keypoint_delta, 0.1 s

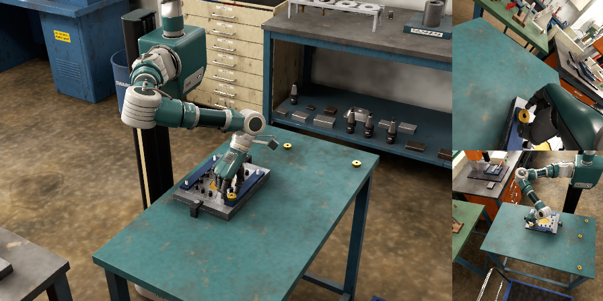R -9 931 1231, 0 100 1, -68 0 -73, 19, tips 15 23 124, 15 71 126, 7 44 74, -10 40 66, -21 39 60. Base. Camera 993, -1 53 85, 100 3 0

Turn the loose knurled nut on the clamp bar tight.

R500500499480501506519501495t500500500i500500500m500500500r500501499l500500500 B500500500
